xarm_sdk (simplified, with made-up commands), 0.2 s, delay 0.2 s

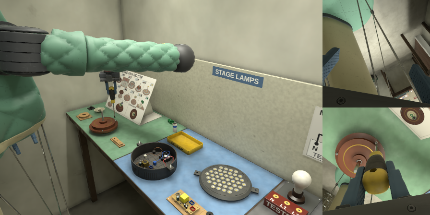R 651 -2 221, 1 1 -100, 57 -82 0, 31. L 244 278 -8, -16 -65 -74, 51 -70 50, 110. Base. Camera -295 -895 679, 79 46 -41, 50 -87 -2
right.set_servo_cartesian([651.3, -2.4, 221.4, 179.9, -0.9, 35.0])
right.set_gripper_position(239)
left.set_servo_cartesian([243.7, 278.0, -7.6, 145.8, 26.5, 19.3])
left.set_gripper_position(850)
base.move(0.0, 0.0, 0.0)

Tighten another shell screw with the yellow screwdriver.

right.set_servo_cartesian([651.2, -2.7, 204.9, 179.9, -0.8, 23.5])
right.set_gripper_position(168)
left.set_servo_cartesian([243.9, 278.0, -7.7, 145.8, 26.4, 19.4])
